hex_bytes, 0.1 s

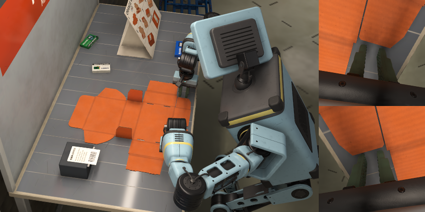R 197 1401 1497, -1 100 1, -97 -1 23, 20. L 132 1399 1092, -1 100 1, 100 1 -9, 20. Base. Camera 2213, 4 70 71, 100 -6 0

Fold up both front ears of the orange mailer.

83B7F8800800800800D0C839801808800800800D04800800800
